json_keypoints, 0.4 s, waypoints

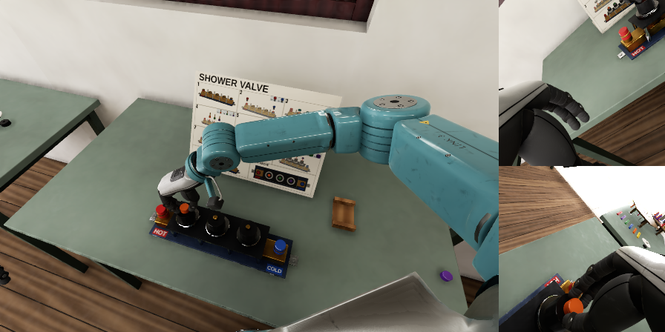R 435 30 124, -1 0 -100, 41 91 0, 16, tips 15 31 125, 24 62 126, 7 61 126. L 341 390 154, 0 0 -100, -90 44 0, 56, tips 15 -11 124, 24 -82 126, 6 -83 125. Base. Head -19 50. Camera 111 -24 621, 61 -20 -77, -32 -95 0
{"right": {"points": [436.0, 30.4, 243.7, 427.7, 13.8, 123.8, 442.6, 46.5, 123.6], "thumb": [14.9, 30.6, 124.6], "index": [24.0, 61.8, 126.1], "middle": [6.6, 61.5, 126.2]}, "left": {"points": [340.7, 389.1, 274.0, 306.7, 406.2, 154.1, 375.0, 373.0, 154.0], "thumb": [15.1, -11.4, 124.2], "index": [24.0, -82.2, 125.6], "middle": [6.2, -82.6, 125.0]}, "base": [0.0, 0.0, 0.000], "head": [-0.324, 0.873]}

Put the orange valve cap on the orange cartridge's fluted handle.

{"right": {"points": [436.1, 29.9, 243.1, 426.1, 9.6, 123.2, 444.4, 49.7, 123.0], "thumb": [14.8, 26.2, 124.5], "index": [24.0, 66.3, 125.6], "middle": [6.6, 66.8, 126.1]}, "left": {"points": [340.9, 389.3, 274.3, 306.6, 406.8, 154.4, 375.4, 372.9, 154.3], "thumb": [16.6, -10.7, 124.2], "index": [24.0, -82.0, 125.6], "middle": [6.2, -82.9, 125.5]}, "base": [-0.1, -0.1, 0.000]}
